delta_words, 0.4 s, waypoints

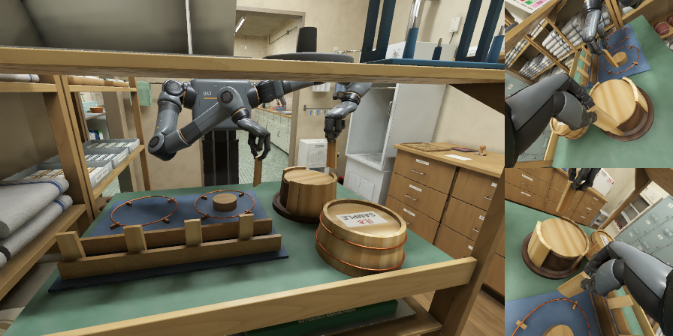R 26 216 788, 2 100 -2, 89 -3 -46, 5, tips 17 36 124, 25 59 124, 6 57 125, -13 42 57. L 301 160 844, -2 100 -3, 78 3 63, 6, tips 16 -34 123, 24 -55 125, 6 -57 124, -13 -42 57. Base. Camera 1227, 0 32 95, 100 -1 0

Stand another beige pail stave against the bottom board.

R right 70 down 39 away 56 ccw 8 close 5t502517494i499493497m500491496r500500500 L right 18 down 92 away 17 tipaway 1 cw 10 close 6t502483494i499509497m500505498r500501501 B500500500
